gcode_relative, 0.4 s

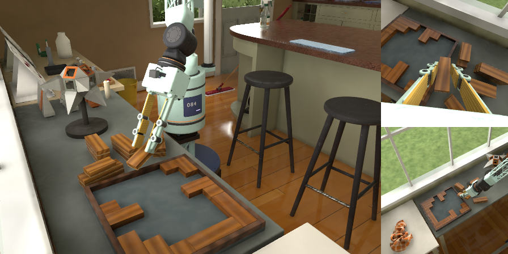R 754 -563 112, 20 -52 -83, -94 -34 -1, 43. Base. Camera 1561 -887 581, -77 47 -44, 53 85 -2

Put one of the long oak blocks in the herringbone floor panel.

G91 G1 X27.0 Y-16.1 Z-6.9 A-10.1 B-1.6 C-12.6 S33.5
